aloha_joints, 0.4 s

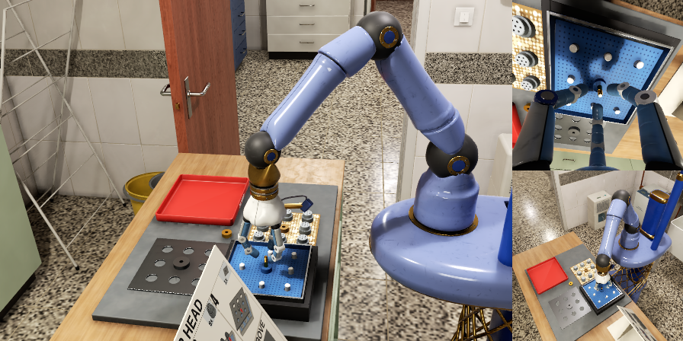R joints -9 28 22 107 -13 48 -35, 462 194 109, 1 0 -100, 30 95 1, 32, tips 0 -25 146, 21 12 146, -20 11 146. Torso joints 566. Base. Camera 287 1148 841, 17 -86 -48, -98 -17 -5
[-0.150, 0.481, 0.377, 1.860, -0.233, 0.832, -0.618, 0.23, 0.000, -0.025, 0.146, 0.021, 0.012, 0.146, -0.020, 0.011, 0.146, 0.566, 0.000, 0.000, 0.000]

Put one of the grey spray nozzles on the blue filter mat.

[-0.008, 0.344, 0.388, 2.043, -0.182, 0.775, -0.766, 0.28, 0.000, -0.028, 0.147, 0.024, 0.014, 0.147, -0.024, 0.014, 0.147, 0.566, 0.000, 0.000, 0.000]
